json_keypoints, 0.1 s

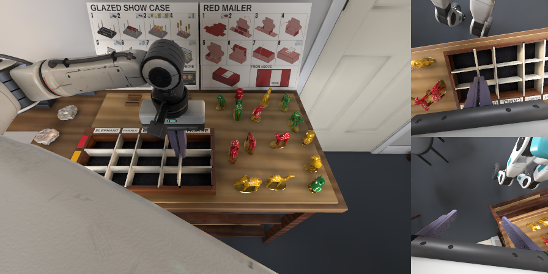R 332 -378 245, 0 0 -100, 0 100 0, 128. L 357 223 83, 0 0 -100, -46 89 0, 3. Base. Head 27 53. Camera 136 34 519, 54 28 -80, 46 -89 0
{"right": {"points": [331.7, -378.2, 365.2, 331.7, -452.2, 245.2, 331.7, -304.2, 245.2]}, "left": {"points": [356.0, 223.1, 203.4, 351.1, 233.7, 83.4, 361.9, 213.0, 83.4]}, "base": [0.0, 0.0, 0.000], "head": [0.478, 0.919]}

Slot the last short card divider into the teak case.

{"right": {"points": [331.7, -378.3, 365.2, 331.7, -452.2, 245.2, 331.7, -304.2, 245.2]}, "left": {"points": [355.9, 223.0, 200.4, 351.9, 232.2, 80.4, 361.1, 214.5, 80.4]}, "base": [0.0, 0.1, 0.000]}
